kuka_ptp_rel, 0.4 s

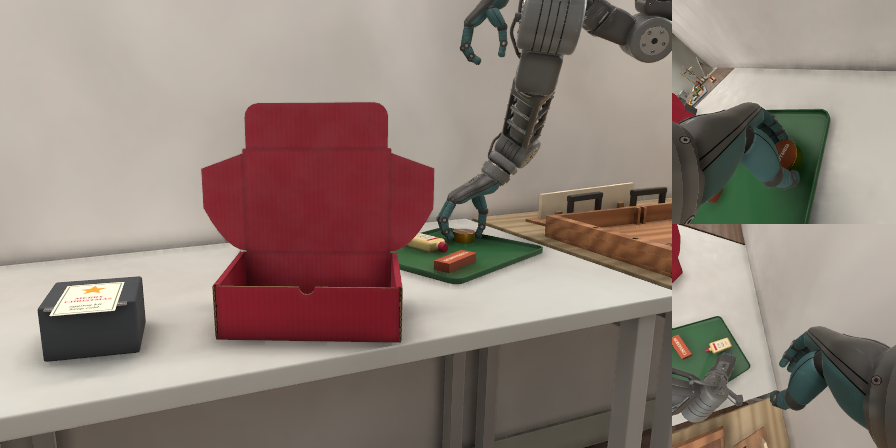R joints 6 13 -36 129 7 -105 21, 358 -61 1211, -24 -9 -97, 91 33 -26, 40, tips 15 19 124, 21 74 125, 4 75 125, -12 75 122. L joints 10 0 -65 49 -31 -66 118, 345 47 822, 0 0 -100, -79 -62 -1, 49, tips 15 -14 124, 21 -78 125, 4 -78 125, -12 -78 121. Torso joints 691. Base. Camera -302 1226 1145, 64 -74 -22, -76 -66 -1

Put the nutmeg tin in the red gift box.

R: GRIP(40.3)
L: GRIP(30.0)
L: SET_thumb({thumb_x 0.0, thumb_y -0.7, thumb_z 0.0})
L: SET_index({index_x 0.0, index_y 3.1, index_z 0.0})
L: SET_middle({middle_x 0.0, middle_y 1.9, middle_z 0.1})
L: SET_ring({ring_x 0.0, ring_y 4.7, ring_z 0.0})
